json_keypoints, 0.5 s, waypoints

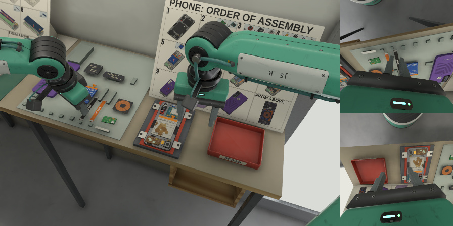R 492 -256 110, -1 -1 -100, 18 98 -1, 66. L 571 59 33, 17 -9 -98, 62 78 4, 17. Camera 97 -178 594, 64 -2 -77, 2 -100 5
{"right": {"points": [492.6, -254.8, 229.9, 484.2, -297.7, 110.3, 499.4, -213.6, 109.6]}, "left": {"points": [551.5, 69.7, 150.7, 582.8, 73.8, 33.4, 559.9, 45.1, 32.1]}}

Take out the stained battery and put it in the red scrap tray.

{"right": {"points": [529.1, -181.2, 179.1, 516.9, -222.2, 59.1, 541.0, -140.2, 59.1]}, "left": {"points": [559.1, 69.1, 158.4, 587.5, 68.4, 40.4, 556.2, 49.2, 38.7]}}
